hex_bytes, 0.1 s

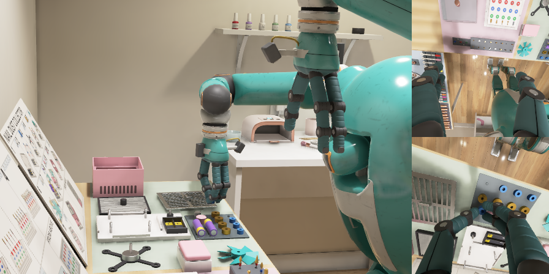R 31 423 1308, 0 100 1, 52 1 -85, 4, tips 0 -10 145, 12 11 146, -12 10 146. L 162 162 834, 0 100 0, -25 0 97, 126, tips 0 75 145, 12 -74 147, -12 -74 147. Base. Camera 481, 1 21 98, 100 -4 0

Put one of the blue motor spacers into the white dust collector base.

6B57CC7C080C7EF9C6FFF8007F2800800800800800800800800800800800800800000800800800800800800800800800800800800
